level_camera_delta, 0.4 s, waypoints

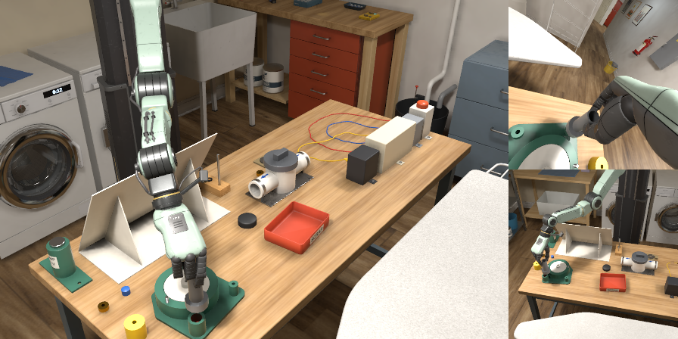R -144 796 843, 0 100 2, 41 2 -91, 14, tips 20 33 148, 21 77 150, 8 54 76, -13 51 68. Base. Camera 1819, -1 53 85, 100 1 0

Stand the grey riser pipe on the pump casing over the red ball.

R498521491499501500487t502518495i502483494m500499501r500499501 B500500500
